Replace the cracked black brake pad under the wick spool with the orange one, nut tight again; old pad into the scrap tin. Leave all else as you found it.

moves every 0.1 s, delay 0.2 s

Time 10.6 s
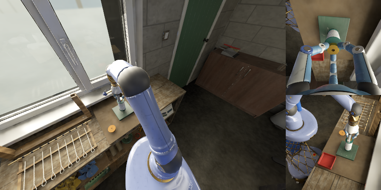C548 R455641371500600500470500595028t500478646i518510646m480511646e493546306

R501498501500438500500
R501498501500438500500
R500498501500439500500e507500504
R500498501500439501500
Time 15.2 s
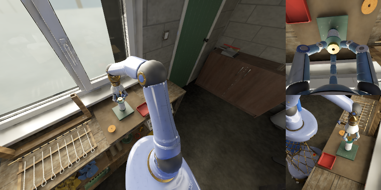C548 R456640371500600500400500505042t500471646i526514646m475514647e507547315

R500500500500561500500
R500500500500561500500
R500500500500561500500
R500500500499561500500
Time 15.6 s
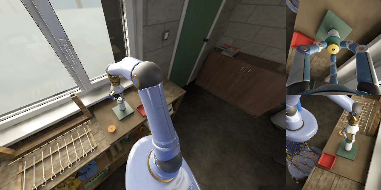C548 R455640371500600500441500581041t500471646i525514646m476514647e503546312

R500500500499561500500
R500500500500562499500
R500500499500562499500
R500500499500561500500
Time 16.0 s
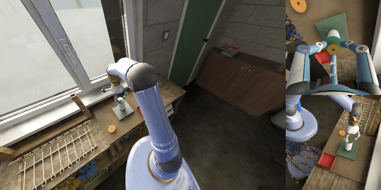C548 R455640371500600500526500596041t500471646i525514646m476514647e499546310

R501500500500561500500
R500499500500561500500
R500500500500561500500
R500500500500561500500
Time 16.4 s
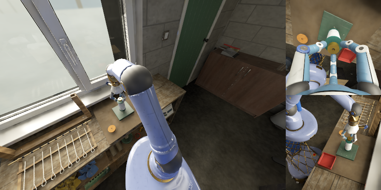C548 R456640371500600500592500539041t500471646i525514646m476514647e495546307

R500500500500561499500
R500500500500561499500e492502496
R500500500500559500500
R501500500500549500500e488503493
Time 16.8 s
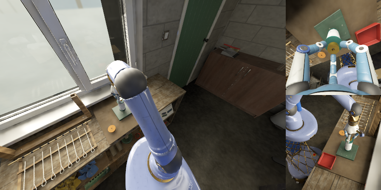C548 R455640371500600500588500453041t500471646i525514646m476514647e490547304

R501502499499537500500e469511484
R499501500499525500500e462516480
R498498500500512500500
hold
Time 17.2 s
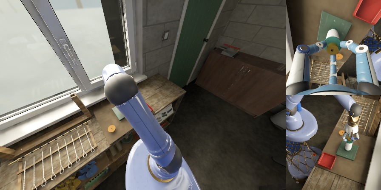C548 R456641371500600499541500409041t500471646i525514646m476514647e484549300

hold
hold
hold
Rt500502500i499499500m502499500e495502498
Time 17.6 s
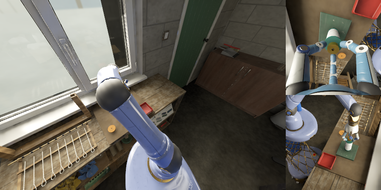C548 R455640371500600500536500407041t500471646i525514646m476514647e478551297

Rt500505500i496498500m504498500
Re494503497
R501500501501497500500t500505500i496498500m504498500
R500500500501484500500t500505500i496498500m504497500
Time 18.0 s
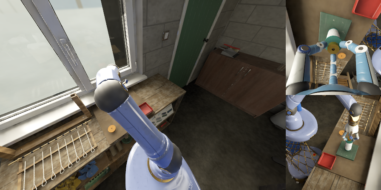C548 R456640371500600500536500407036t500474646i523513646m478513647e477552297

R500500500500470500500t500505500i496498500m504497500
R500500500500455500500t500501499i499499499m502499499
R500500500500444500500t500506497i494495497m508497496
R500500500500439500500t500511495i488491494m514493493
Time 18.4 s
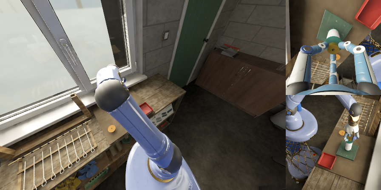C548 R455640371500600500562500422030t500477647i520512647m479511647e477552297

R500499500500439501500t500514494i484490492m517492492
R500499500500439501500i485490492
R500499500501438501500
R500499500501438501500
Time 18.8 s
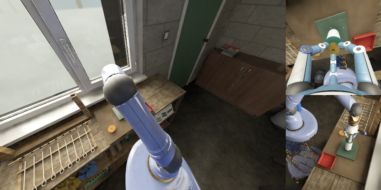C548 R455640371500600500600500509028t500478646i519512646m481511646e484549301

R500499500500439500500
R500499500500439500500
R500499500500439501500
R500499500500438501500
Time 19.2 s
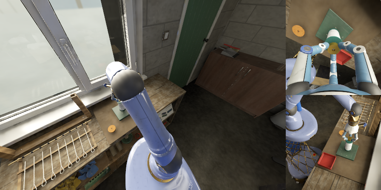C548 R456640371501600500564500576028t500478646i519511646m481511646e488547303

R500499500500438500500
R500499500500439500500
R500499500500439500500
R500499500500439501500
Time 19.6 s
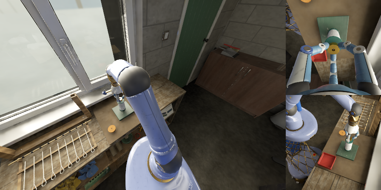C548 R456640371500600500470500595028t500478646i519511646m481511646e494546306

R500499500500439501500
R500499500500438500500
R500500500500438500500
R500500500500439500500
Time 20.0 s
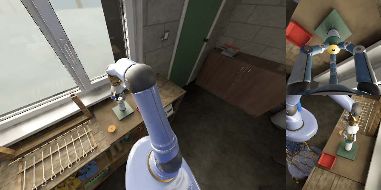C548 R456640371500600500407500536028t500478646i519511646m481511646e498546309

R500499500500439500500
R500499500500439500500
R500500500500438501500
R500500500500438501500
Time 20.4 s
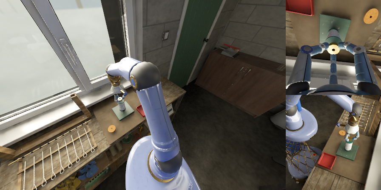C548 R456640371500600500408500460028t500478646i519511646m481511646e501546312

R500499499501439500500
R500500500501439500500e507501504
R500500500500438500500
R500500500500438500500
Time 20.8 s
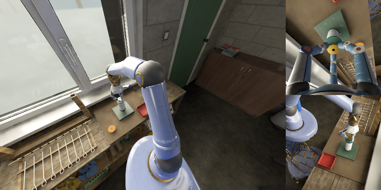C548 R456640371500600500474500403028t500478646i519511646m481511646e505547314

R500500500500441500500
R501500499500451500500e517506514
R501501499500462500500e532515528
R501500500500475501500e534519531
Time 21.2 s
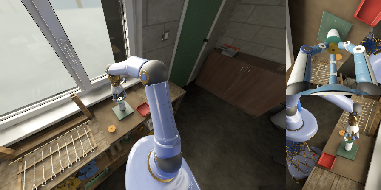C548 R455640371501600500557500418028t500479646i519511646m481511646e509548318

R501499501500489501500
hold
hold
Rt500509496i489493494m512494494e503503503
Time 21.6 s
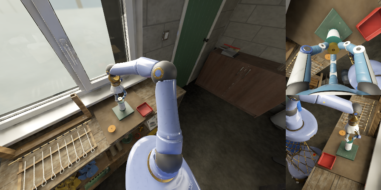C548 R455641371500600500579500439028t500478646i519511646m481511646e519553327

R501499500500503500500t500503499i496498499m504498499
R501499500500516500500t500499500i501500500m499500500e503502503
R501500500500531500500t500499500i501501500m499500500
R500500500499546500500t500498500i501502500m498500500
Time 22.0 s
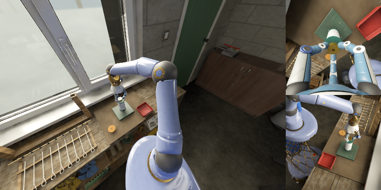C548 R455640371500600500576500435029t500477646i520511646m481511647e520554327

R500500500499556500500t500498500i502502500m498500500
R500499500500560500500t500496499i504502500m497501499
R500499500500561500500t500497500i503501500
R499499500500561500500
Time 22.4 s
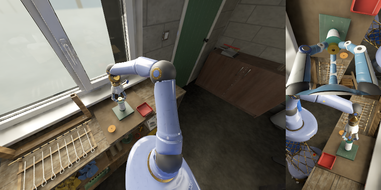C548 R456641371500600500517500401034t500475647i521513646m478512647e518552325

R500500500499562499500i501501500
R500500500499562499500t500499500m499501500
R500499500500561500500i501501500
R500499500500561500500
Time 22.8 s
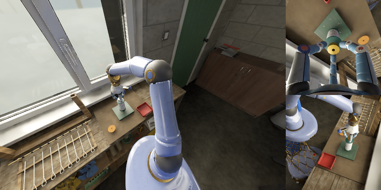C548 R456641371500600500426500433040t500472646i524514646m476514646e511549320

R500500499500561500500
R500500500500561500500
R500499500499561500500
R500499500499561500500
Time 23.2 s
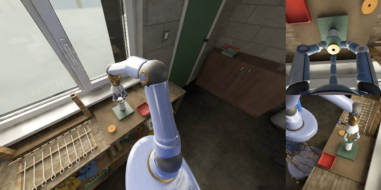C548 R455640371500600500400500505041t500471646i525514646m476514646e508547316

R500500500500561500500
R500500500500561500500
R500500500499562500500
R500500500499561500500
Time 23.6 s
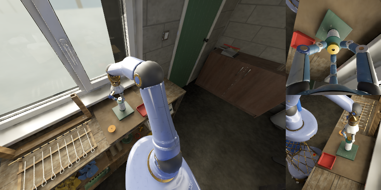C548 R455640371500600500451500587041t500471646i525514646m476514646e503546313

R500499500500561499500
R500499500500561499500
R500500500500561500500
R501500500500562500500
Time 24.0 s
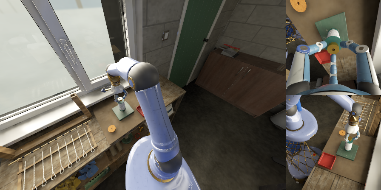C548 R455640371500600500526500596041t500471646i525514646m476514646e500546310

R501499499500562500500
R500500499500561500500
R500500500500561500500
R500500500499561500500
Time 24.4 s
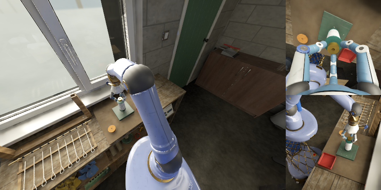C548 R456640371500600500592500539041t500471646i525514646m476514646e496546308

R500500500499561499500
R500500500500561499500
R500499500500559499500
R500500500500549500500e486504491
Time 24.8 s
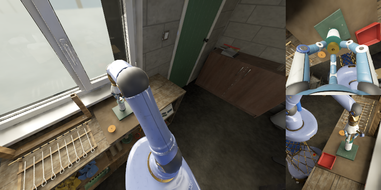C548 R456640371500600499588500453041t500471646i525514646m476514646e492547305

R501502500499537500500e468511483
R500501500500525500500e460516479
R498498500501512499500
hold
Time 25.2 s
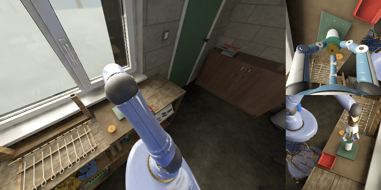C548 R456640371500600499541499409041t500471646i525514646m476514646e484549300

R502499501500500500500
hold
R500500500t500504500i496498500m503498500
Re495502498
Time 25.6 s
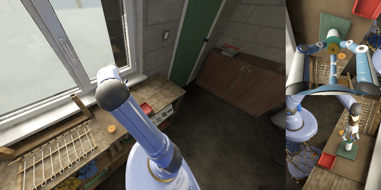C548 R456640371500600500535500406041t500471646i525514646m476514646e478551297

R500500500500499500500t500504500
Rt500504500i496498500m503498500e494503497
R500500500500493500500t500504500i496498500m503498500
R500500500500479500500t500504500i496498500
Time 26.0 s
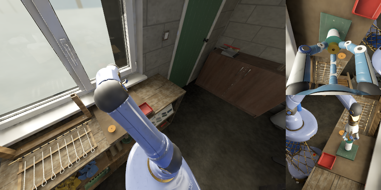C548 R456640371500600500536500407034t500475646i521513646m478513646e477552297

R500500500500463500500t500499500i501500500m503498501
R500500500500449500500t500504498i495495497m505498498
R500500500500442500500t500510496i489492495m512495495
R500500500501439501500t500514494i483489491m516492491
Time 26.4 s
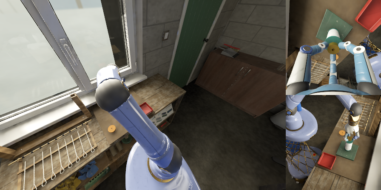C548 R455640371500600500568500427032t500476647i520513647m479511647e478552297

R500499500501438501500
R501499500500438501500i485489492
R500499500500439500500
R500499500500439500500
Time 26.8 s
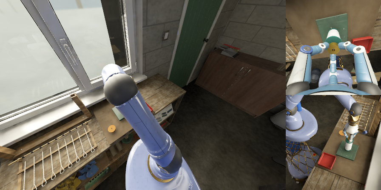C548 R455640371500600500600500507028t500478646i518512646m481510646e484549300

R500499500500439500500
R500499500500439501500
R500499500500439501500
R500499500500438500500
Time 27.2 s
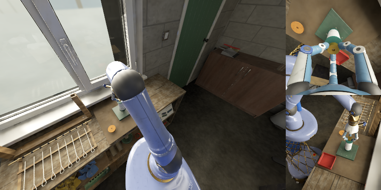C548 R456640371500600500557500582028t500479646i518512646m481510646e489547303

R500499500500438500500
R500499500500439500500m516494492
R500499500500439501500
R500499500500439501500
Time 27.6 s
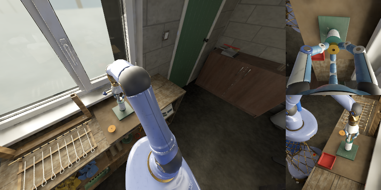C548 R456640371500600500472500596028t500478646i518512646m481510646e493546306

R500499500500438500500
R500499500500438500500
R500499500500439500500
R500499500500439500500
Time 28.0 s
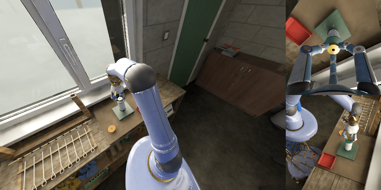C548 R456640371500600500407500538028t500478646i519511646m481511646e498546309

R500499500501439500500
R500499500501439501500
R500499500500438501500
R500500500500438500500
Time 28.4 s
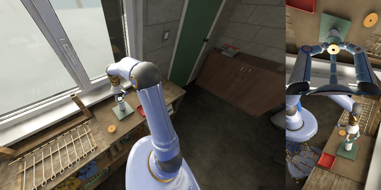C548 R456640371500600500412500452028t500479646i519511646m481511646e501546312

R500500500500439500500
R500499499500439500500e507501504
R500499500500439500500
R501500500501439501500
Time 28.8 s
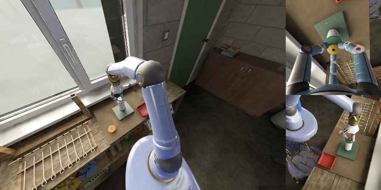C548 R455640371500600500483500401028t500479646i519511646m481511646e505547315

R501500500500444501500
R501501499500457500500e520508518
R501501499500468500500e535519532
R501499500500480501500e533519529
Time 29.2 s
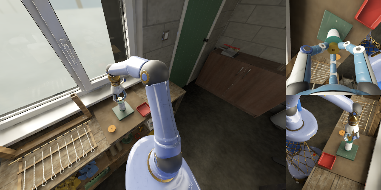C548 R455640371500600500562500421028t500479646i519511646m481511646e509548317

R501499501500491501500
hold
Rt500511496i486490493m515494494
Rt500507497i491493496m510497496
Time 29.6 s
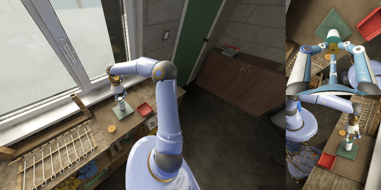C548 R456640371500600500579500439028t500478646i519511646m481510645e520553327

Rt500503499i496497498m505498498
R500499500500501500500t500500499i501500500m500500499e503503504
R500499500500512500500t500499500m499500500e504504505
R501500500500527500500t500499500i501501500m499501500
R500500500499542500500t500498500i502501500m499501500
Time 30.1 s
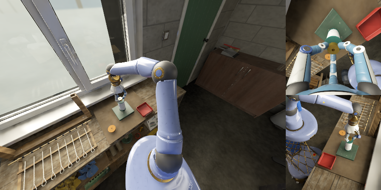C548 R455640371500600500579500438030t500477646i520512646m480511646e520554327

R500500499499553500500t500497500i503502500m498501500
R500499500500559500500t500497500m497501500
R500499500500561500500i502502500m498501500
R499499500500562500500i502501500
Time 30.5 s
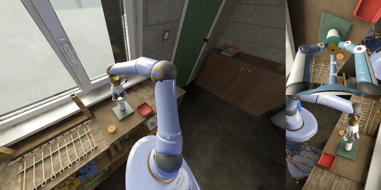C548 R456640371500600500534500406034t500475646i521513646m478513646e518552326

R500500500499561500500t500499500m499501500
R500499500499561500500t500499500
R500499500500561499500i501500500
R500500500500561499500t500499500
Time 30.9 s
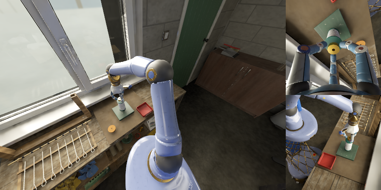C548 R456640371500600500448500415039t500472646i524514646m476514646e513549321

R500500500499561500500
R500499500499562500500
R500499500500561500500
R500500500500561500500
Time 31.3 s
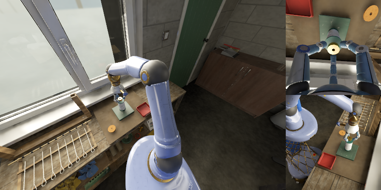C548 R456640371500600500401500487041t500471646i525514646m476514646e509547317

R500500500500561500500
R500500500500561500500
R500499500500561500500
R500499500499562500500
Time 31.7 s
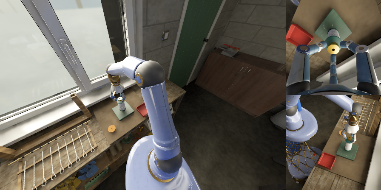C548 R455640371500600500428500569041t500471646i525514646m476514646e504546313

R500500500499562500500
R500500500500561500500
R501500499500561499500
R501500499500561500500
